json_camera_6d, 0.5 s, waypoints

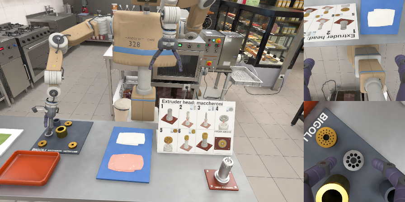R -587 156 1026, -32 89 32, -60 -45 66, 56, tips 0 -37 146, 0 36 147. L 67 -161 890, -5 85 53, -100 -6 -1, 126, tips 0 75 146, 0 -74 147. Base. Camera 766, 6 -85 -53
{"right": {"position": [-0.587, 0.156, 1.026], "rotation": [-0.729, -0.023, -0.684, -0.603, -0.451, 0.658], "gripper": 0.056, "thumb": [0.000, -0.037, 0.146], "index": [0.000, 0.036, 0.147]}, "left": {"position": [0.067, -0.161, 0.890], "rotation": [-0.021, 0.530, -0.847, -0.998, -0.056, -0.011], "gripper": 0.126, "thumb": [0.000, 0.075, 0.146], "index": [0.000, -0.074, 0.147]}, "base": [0.000, 0.000, 0.000]}

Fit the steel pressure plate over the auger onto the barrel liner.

{"right": {"position": [-0.588, 0.184, 1.043], "rotation": [-0.729, -0.023, -0.684, -0.603, -0.451, 0.658], "gripper": 0.056, "thumb": [0.000, -0.037, 0.146], "index": [0.000, 0.036, 0.147]}, "left": {"position": [0.067, -0.161, 0.890], "rotation": [-0.021, 0.530, -0.848, -0.998, -0.057, -0.011], "gripper": 0.126, "thumb": [0.000, 0.075, 0.146], "index": [0.000, -0.074, 0.147]}, "base": [0.000, 0.000, 0.000]}
